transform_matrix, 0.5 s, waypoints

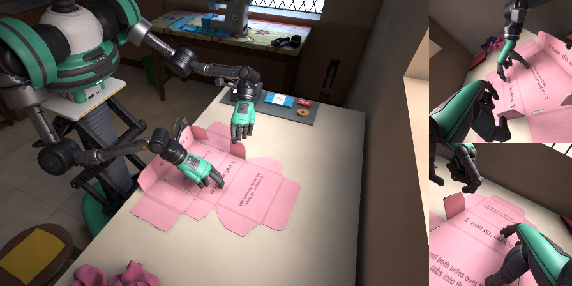R 541 -96 18, 5 26 -96, 100 -3 5, 96, tips 15 -9 123, 24 104 125, 7 103 126, -10 40 66, -21 39 59. L 589 60 87, 2 -8 -100, -17 98 -8, 24, tips 16 -19 106, 17 -74 108, 6 -44 74, -10 -40 66, -22 -39 60. Base. Camera 805 -621 697, -30 69 -66, 92 40 0
right matrix: 0.013 0.999 0.051 0.541 0.966 -0.025 0.258 -0.096 0.259 0.046 -0.965 0.018; gripper: 0.096; thumb: 0.015 -0.009 0.123; index: 0.024 0.104 0.125; middle: 0.007 0.103 0.126; ring: -0.010 0.040 0.066; little: -0.021 0.039 0.059
left matrix: -0.985 -0.174 0.020 0.589 -0.175 0.982 -0.075 0.060 -0.007 -0.077 -0.997 0.087; gripper: 0.024; thumb: 0.016 -0.019 0.106; index: 0.017 -0.074 0.108; middle: 0.006 -0.044 0.074; ring: -0.010 -0.040 0.066; little: -0.022 -0.039 0.060
base: 0.000 0.000 0.000

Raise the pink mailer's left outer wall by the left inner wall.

right matrix: 0.013 1.000 0.026 0.540 0.966 -0.020 0.258 -0.095 0.259 0.021 -0.966 0.002; thumb: 0.013 -0.006 0.123; index: 0.024 0.103 0.125; middle: 0.005 0.110 0.125; little: -0.021 0.039 0.060
left matrix: -0.985 -0.172 0.012 0.544 -0.173 0.982 -0.078 0.160 0.001 -0.079 -0.997 0.055; gripper: 0.031; thumb: 0.016 -0.016 0.107; index: 0.016 -0.078 0.108; little: -0.022 -0.040 0.059
base: 0.000 0.000 -0.001
